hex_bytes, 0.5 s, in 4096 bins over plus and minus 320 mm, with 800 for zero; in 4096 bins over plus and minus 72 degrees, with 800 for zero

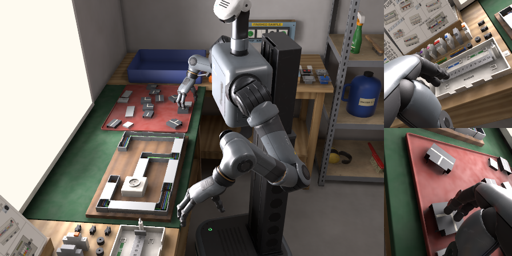R -52 997 1806, 10 99 9, -77 14 -63, 71, tips 17 2 124, 28 90 124, 6 90 124, -13 40 67. L 0 815 815, 0 100 0, 99 0 17, 96, tips 17 13 122, 29 -106 123, 6 -107 125, -18 -107 121. Base. Camera 1839, -2 54 84, 100 4 0

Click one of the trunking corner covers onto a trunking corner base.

80B8B379C74E7FE8003DF800800800800800800800801804800800800800800800800800800000800800800800800800800800800800800800800800800
